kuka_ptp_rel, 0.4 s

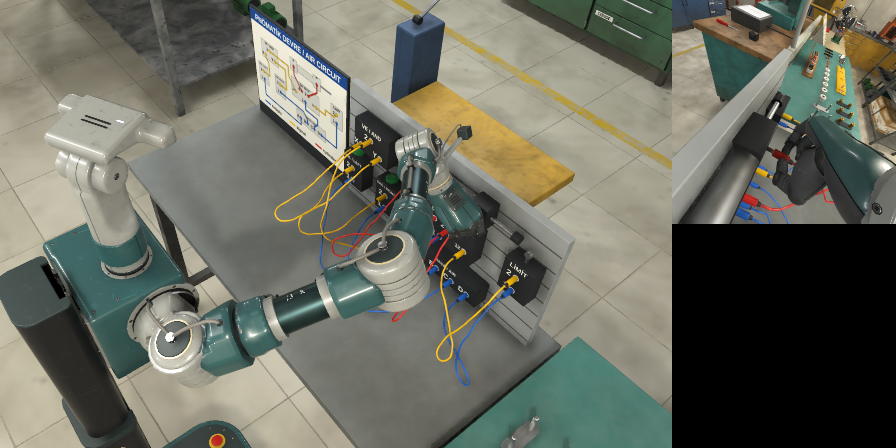R joints 110 26 -112 74 77 -96 139, 679 -183 293, 29 8 -95, 1 -100 -8, 0, tips 19 35 106, 19 56 108, 7 45 62, -10 43 55, -22 42 50. Torso joints 692. Base. Camera -71 -716 1277, 41 53 -74, 79 -61 0

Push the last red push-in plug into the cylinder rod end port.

PTP_REL {A1 -0.05, A2 -0.12, A3 0.01, A4 -0.30, A5 -0.01, A6 0.04, A7 -0.17}
GRIP(0.0)
